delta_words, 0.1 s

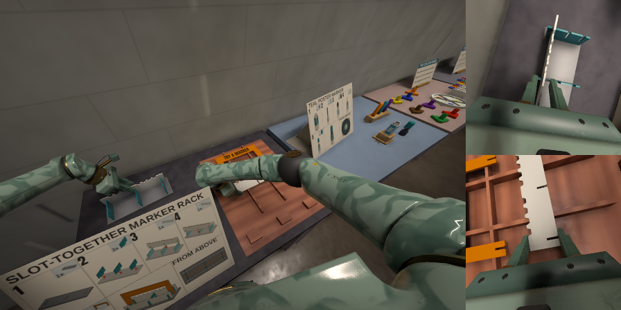R 16 607 373, 51 82 26, 47 -1 -88, 54. L -430 564 353, 36 90 24, 54 0 -84, 24. Base. Camera 628, 0 73 69, 100 0 0

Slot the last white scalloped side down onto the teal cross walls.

R left 1 up 17 away 1 tipaway 0 close 9 L right 1 up 17 B500500500
